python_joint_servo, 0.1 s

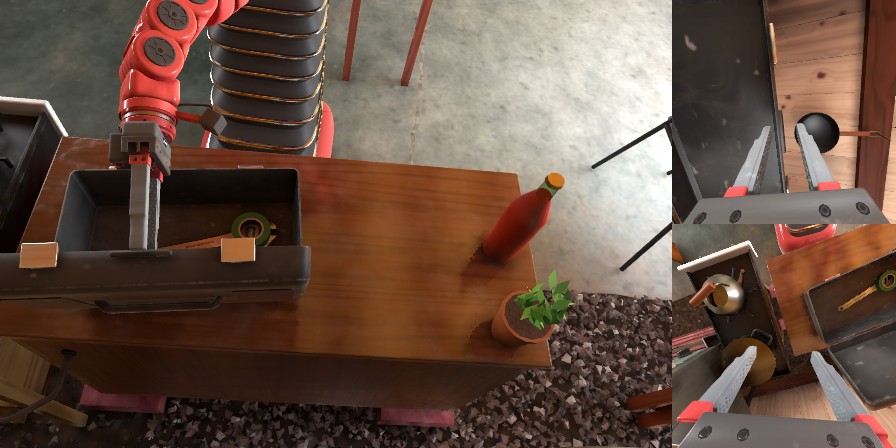R joints 2 34 7 1 -3 -35 1, 712 -310 350, 0 0 -100, 31 95 0, 80. L joints -64 13 29 11 -17 -14 -29, 837 32 317, 95 18 -26, 25 5 97, 36. Torso joints 754. Camera 1080 238 849, -50 2 -87, -11 99 9
right.servo_j([0.043, 0.599, 0.126, 0.011, -0.055, -0.611, 0.009])
right.gripper.move(0.080)
left.servo_j([-1.117, 0.229, 0.500, 0.190, -0.301, -0.249, -0.505])
left.gripper.move(0.036)
torso.move(0.754)

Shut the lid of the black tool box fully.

right.servo_j([0.037, 0.599, 0.130, 0.011, -0.057, -0.611, 0.007])
left.servo_j([-1.101, 0.280, 0.474, 0.132, -0.433, -0.195, -0.498])
left.gripper.move(0.034)
